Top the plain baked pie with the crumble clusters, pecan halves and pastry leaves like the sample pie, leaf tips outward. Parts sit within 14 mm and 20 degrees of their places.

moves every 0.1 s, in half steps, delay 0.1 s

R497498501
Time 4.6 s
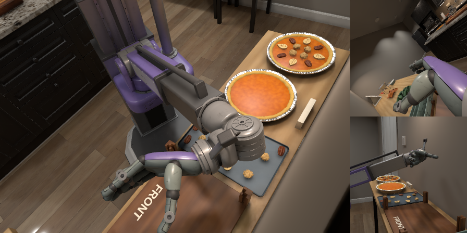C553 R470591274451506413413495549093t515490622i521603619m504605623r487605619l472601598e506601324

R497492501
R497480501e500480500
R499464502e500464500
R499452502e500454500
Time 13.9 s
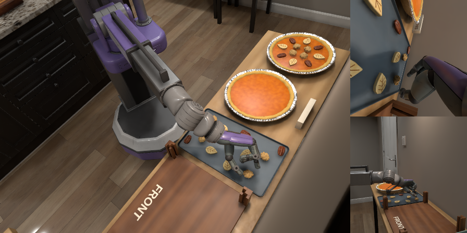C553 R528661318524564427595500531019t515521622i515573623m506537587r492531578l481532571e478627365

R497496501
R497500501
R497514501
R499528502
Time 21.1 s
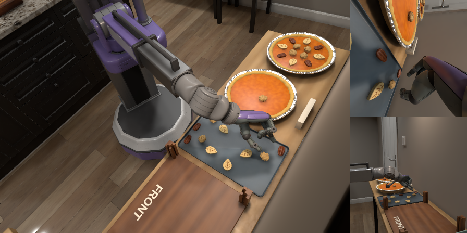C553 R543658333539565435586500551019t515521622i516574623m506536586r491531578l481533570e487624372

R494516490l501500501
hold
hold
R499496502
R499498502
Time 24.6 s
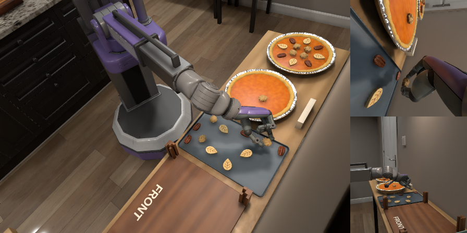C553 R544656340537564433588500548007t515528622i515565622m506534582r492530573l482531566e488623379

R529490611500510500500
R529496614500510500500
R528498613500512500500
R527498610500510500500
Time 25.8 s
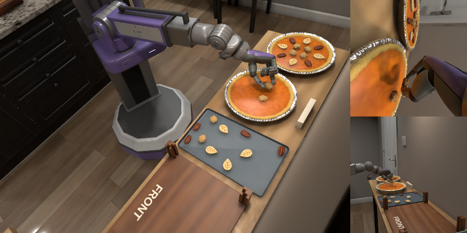C553 R557656392524564427595500532007t515528622i515565622m506534582r492530573l482531566e498623431

hold
R496498500t501504499i500498500
hold
R497500498
hold
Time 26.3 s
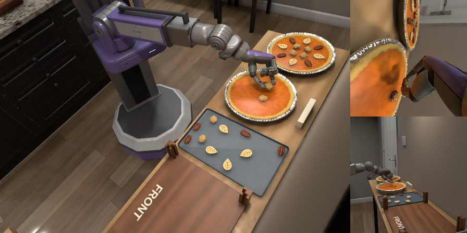C553 R557656392524564427595500532007t515528622i515566623m506534581r492530573l482531566e498623431

hold
hold
R499512502
R499524502
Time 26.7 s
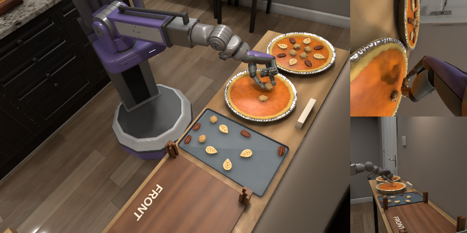C553 R557656392524564427595500532007t515529622i515566623m506534581r492530573l482531566e498623431

R497524501
R497516501
R497508501
hold
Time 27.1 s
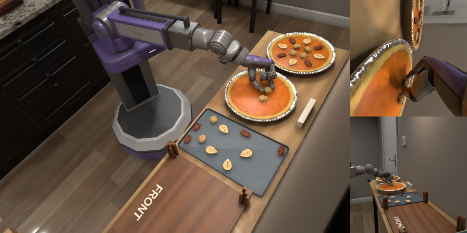C553 R557661392524564427595500532007t515529622i515566623m506534581r492530573l482531566e498627431

hold
Rt500502500
R498498499502500501500t500501500i500499500
R498496499t500499500i500501500r500499500l501500500
R498496499503500499500r500500501l499500500
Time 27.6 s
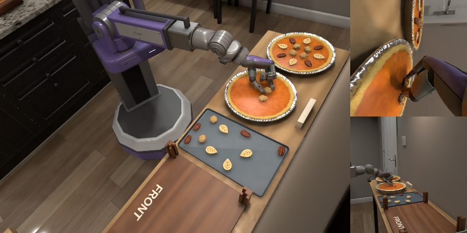C553 R557661392524565428595500532007t515528622i515567623m506534581r492530573l482531566e498627431

R497498501503500499500t500499500i500501500r500501500l500500501
R497496501502500501500t500499500i500502500r500500499l501500500
R498482499502500501500t500497500i500503500r500500499l501500500
R493470496502502501500t500495500i500505500m500501502r500500501l500500501
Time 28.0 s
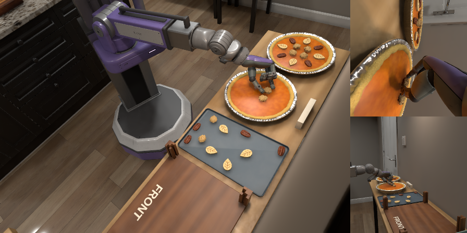C553 R557661392524566429595500532009t515527622i515568623m506534581r492530574l482531566e498627430

R469466482500510500500t500495500i500505500m500501503r500501503l500501502
R444468465500516500500m500501503
R420480450500522500500m500501503r499501503l500501502
R407490442500528500500l500501503
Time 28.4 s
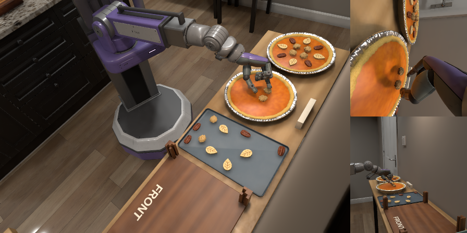C553 R549654386518567427597500524017t515522622i515573623m506535584r492531576l482532568e495621429

R400496438500530500500m500501502
R400498438500530500500
R401500436500532500500
R401500436500532500500
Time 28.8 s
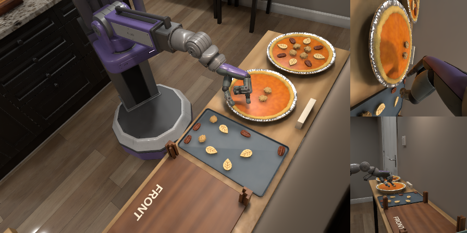C553 R528654372502567426600500503018t515522622i515574623m506536587r491532578l482533570e482621424

R401500436499530502500
R401500436499530502500
R407510442499528502500
R420520450499524502500
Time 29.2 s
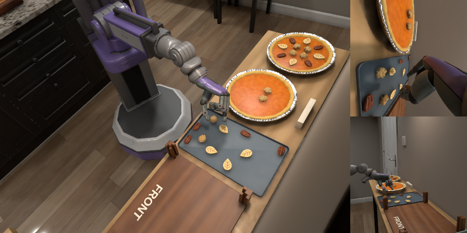C553 R507654358486567427598500481018t515522622i515574623m506536587r491532578l482533570e471621417

R445530464500518500500
R468532479500510500500
R487522495
R496506500499502502500
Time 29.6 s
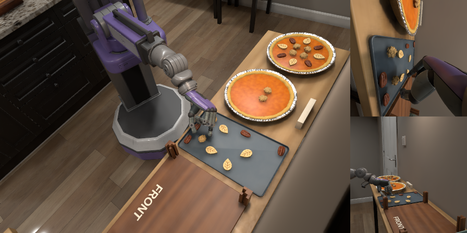C553 R496661351478567429596500471018t515522622i515574623m506536587r491532578l482533570e465626412

hold
hold
hold
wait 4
R499518502
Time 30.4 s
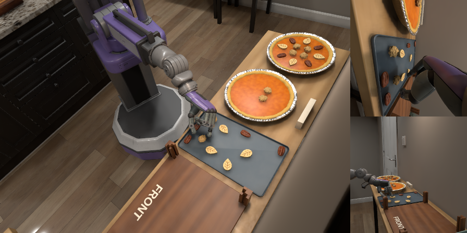C553 R496661351477567429595500470018t515522622i515574623m506536587r491532578l482533570e465626413

R499534502
R498534499
R498522499
R497512501
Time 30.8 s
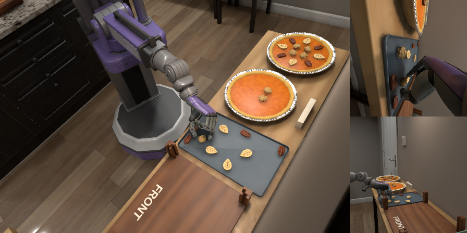C553 R497667351477567429595500470018t515522622i515574623m506536587r491532578l482533570e465631413

hold
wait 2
Rt500503500i500491499
Rt500505500i500489499
Ri501491499
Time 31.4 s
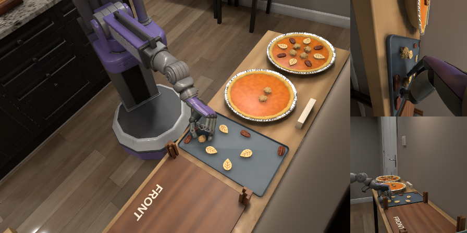C553 R496668351477567429595501470017t515522622i515572623m506536587r491532578l482533570e465632413

Rt500504500i501497500
Rt500501500i500501500
Rt500502499i500499500m500499498r500499498l501500499
Rt500504499i500497499m500499497r501499496l501499498
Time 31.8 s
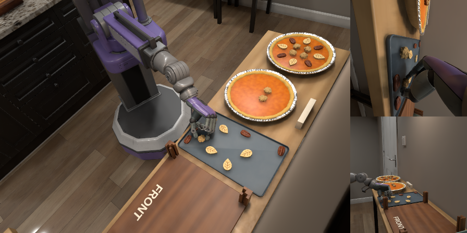C553 R496668351477567429595500470010t515526622i516565623m506536587r491532578l482533570e465632413

Rm500499496
Rm500499497r500499496l501499498
hold
Rm500499498
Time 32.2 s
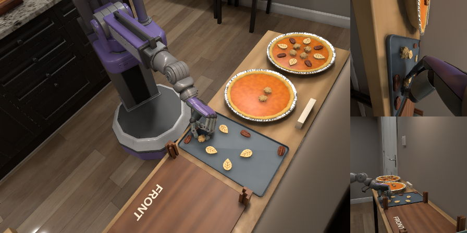C553 R496668351477567429595500470008t515527622i515564622m506535583r492531575l482531567e465632413

R499490502r500500498
R499472502
R512456511499494497500
R534446529501486498500
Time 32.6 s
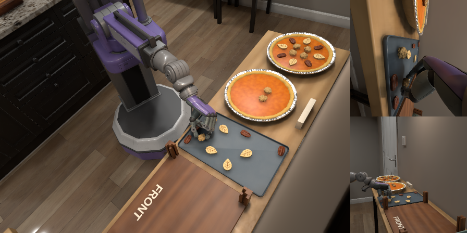C553 R497666351477567429595500470008t515527622i515564622m507534581r492530574l482531566e465630413

R556450546500478500500
R570468559500472500500
R578486565500468500500
R581494567500466500500
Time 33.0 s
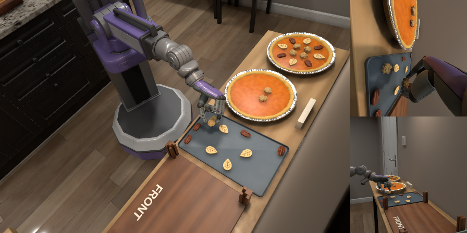C553 R508656361488567427599500484008t515527622i515564622m507534581r492530574l483531566e469623418

R581498567500466500500
R583500568501466498500
R582500566501466498500
R579500564501466498500
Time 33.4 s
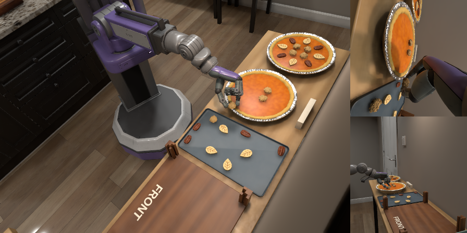C553 R526656376506567426600501509008t515527622i515564622m507534581r492530574l483531566e477622425

R568500555501472498500
R551500541501478498500
R532500525501486498500
hold
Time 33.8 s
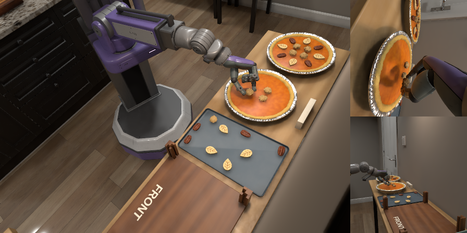C553 R541656388521567428596500529008t515527622i515564622m507534581r492530574l483531566e485622429

R501498503
hold
hold
R498512499500498500500
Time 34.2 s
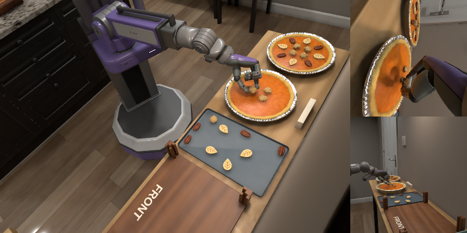C553 R543656389523567429595500531008t515527622i515564622m507534581r492530574l483531566e486622429

R497526498
R497526498
R497518501
R497508501
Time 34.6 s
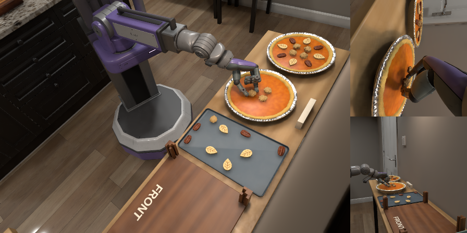C553 R543661389524567429595500532008t515527622i515564622m507534581r492530574l483531566e486626429

hold
hold
hold
R498496499502500501500t501502500i500499500r500500499
Rt500499500i500499500r500499500
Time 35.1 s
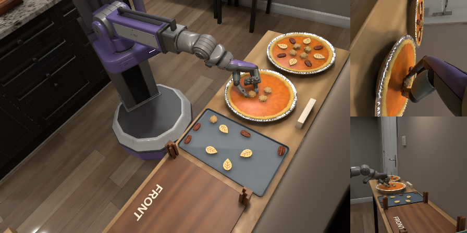C553 R543661389524567430595500532008t515527622i515564622m507534581r492530574l483531566e486627429

R498498499503500499500i500501500r499500500
R497498501503500499500r500500499
Rt500499500i500502500r500500499
R497494501502500501500t500499500i500502500
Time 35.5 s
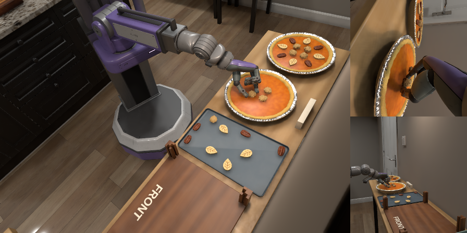C553 R543661389524568431595500532010t515525622i515565622m507534581r491530574l483531566e486626428

R497484498502502501500t500498500i500502500
R493474496500506500500t500497500i500504500m500501502r500501501l500501502
R473474487500518500500i499505501m500501503r500501502
R449480476500534500500i499505501m500501503r500501503l500501502
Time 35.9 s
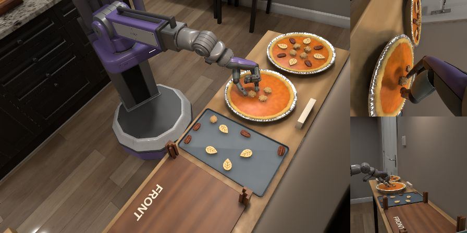C553 R542658388521569430596500529014t515523622i516569622m507535582r492531575l482531567e486624428

R432488466498548499500m500501503l500501502
R423494461498556499500i500502500m500501503l500501502
R419498456497558501500
R417500455496558502500
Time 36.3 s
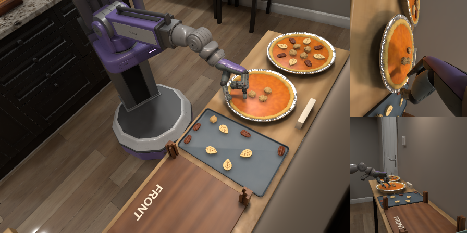C553 R527656380496569427600500494017t515522622i515573623m507536586r492531578l482532569e482622431

R423504458496556502500l500500501
R432510461497550501500
R450520471497536501500l500500501
R466526483497524501500l500500501
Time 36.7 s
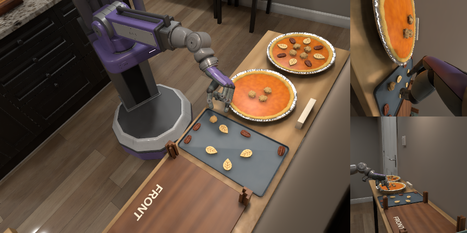C553 R511658371469568433590500457018t515522622i515573623m507536587r492531578l482532570e481623430

R483518493499512502500
hold
hold
R497516501
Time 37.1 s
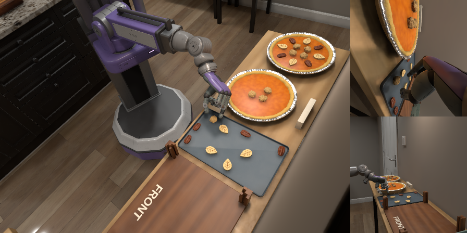C553 R508661370463567435587500451018t515522622i515573623m507536587r492531578l482532570e482627430

R497534501
R498534499
R498524499
R497512501
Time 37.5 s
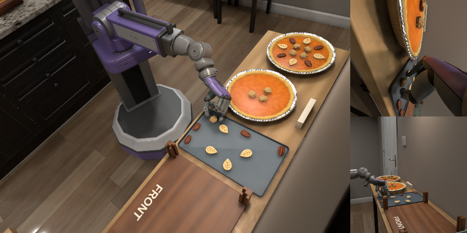C553 R508667370463567435587500451018t515522622i515573623m507536587r492531578l482532570e482631430

hold
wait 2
Rt500503500i500491499
Rt500505500i501490499
hold
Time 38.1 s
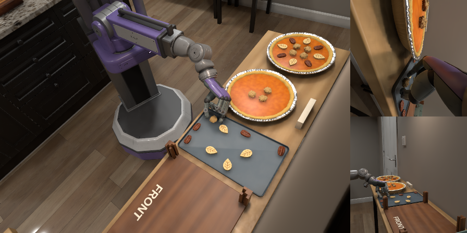C553 R508668370463567435587500451017t515522622i515572623m507536587r492531578l482532570e481632430

Rt500504500i500497500
Rt500501499i500502500
Rt500502499i500501500m500499498r500499498l501500499
Rt500503500i500497500m500499497r500499497l501499498
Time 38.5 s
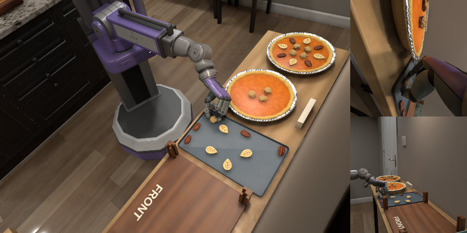C553 R508668370463567435587500451010t515526622i515566623m507536587r492531578l482532570e481632430

Rt500503500i500497500m500499496r500499496l501499497
Rm500499497
Rt500504499m500499498r500500497
Ri500497499l501500499
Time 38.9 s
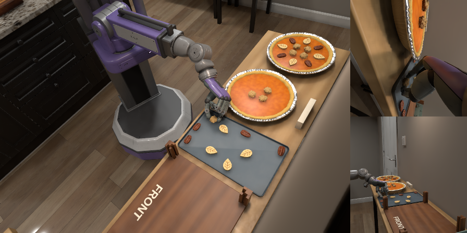C553 R508668370463567435587500451008t515527622i515566623m507535583r492530575l482531567e481632430

R498488499m500500499
R500472500
R513454510500492500500
R535438527500476500500
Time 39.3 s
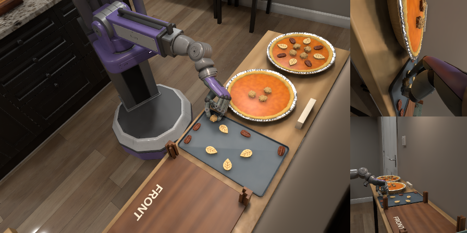C553 R508666370463567435587500451007t515528622i515565622m507535582r492531574l482531566e482630430

R558442543500462500500
R575460554500452500500
R585478560498446499500
R587492561499444497500
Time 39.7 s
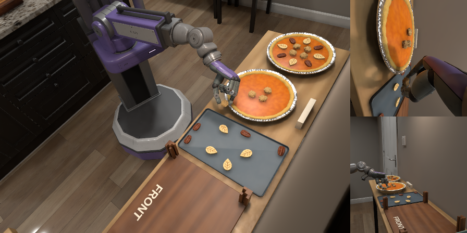C553 R521655378480567428597501474008t515528622i515565622m507535582r492531574l482531566e483621434

R587498561501444498500
R586500559501444498500
R573504549501452498500
R554510535501464498500
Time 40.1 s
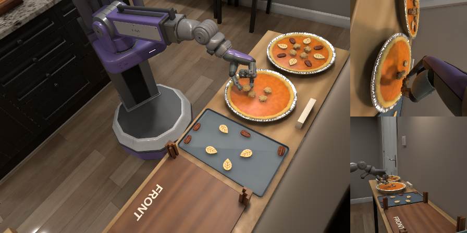C553 R540654392510566426599501514008t515528622i515565622m507535582r492531574l482531566e487621437

R532512521501478498500
hold
R501502503
hold
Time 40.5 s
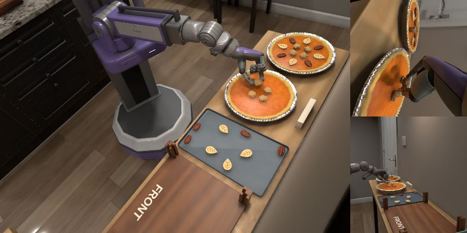C553 R549656397523566429595500531008t515528622i515565622m507535582r492531574l482531566e491622436

hold
R498512499502498501500
R498524499
R497524501
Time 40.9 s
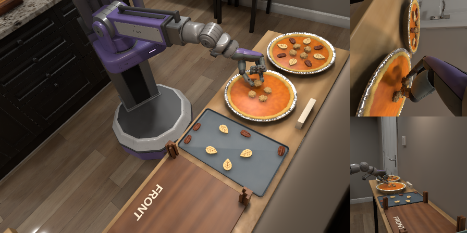C553 R549658397524567430595500532008t515528622i515565622m507535582r492531574l482531566e490623435

R497518501
R497508501
R498502499
hold
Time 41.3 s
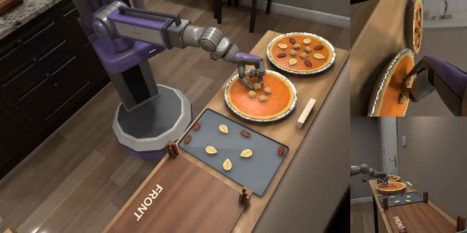C553 R549661397524567430595500532008t515528622i515565622m507535582r492531574l482531566e490627435

hold
Ri500498500
R497496501503500499500t500501500i500499500
Rt500499500i500501500r500500501
R498496499502500501500r500500501
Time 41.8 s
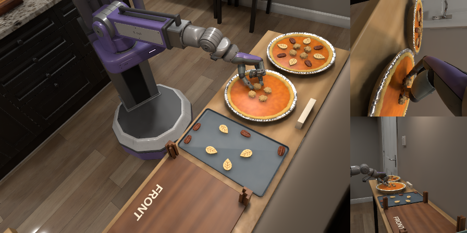C553 R549661397524568430595500532008t515528622i515566623m507535582r492531574l482531566e490626435

R498498499502500501500t500499500i500501500r500500499
R498496499t500499500i500501500r500500499
R497484501t500497500i500503500
R498472499i500502500
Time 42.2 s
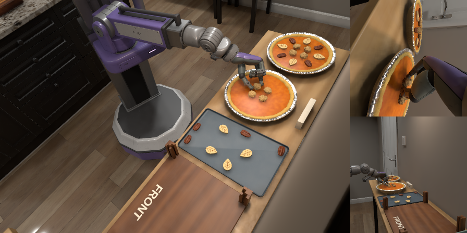C553 R549661397523569431595500532010t515526622i515567622m507535582r492531574l483531566e491626434

R500460488502504501500t500496500i500504500m500501502r500500501l500500502
R503456471502510501500m500501503r499500503
R505468438503518499500i499503500r499501503l500501502
R508488406503526499500i499502500m500501502l500501502
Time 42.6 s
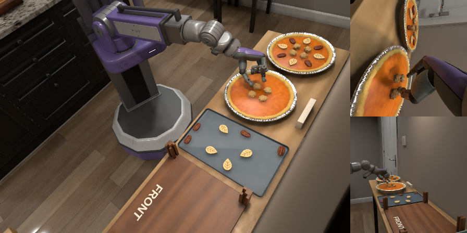C553 R549654394521569431596500529015t515523622i515571622m507535583r492531575l482531567e492619433

R508496389502532501500m500501502l500501502
R508498385502534501500i500502500r500500501l500501502
R507498387503532499500l500501502
R507498387501532498500
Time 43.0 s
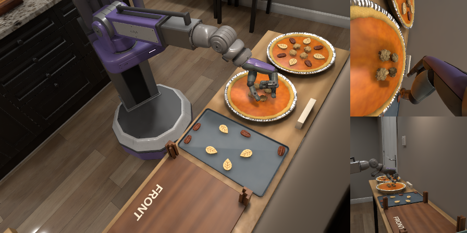C553 R551652372505571430600500508018t515522622i515573622m507536586r491532578l482532569e501617418

R509500388501532498500m500500501
R508506389503532499500
R507520403502528501500
R504532417500524500500
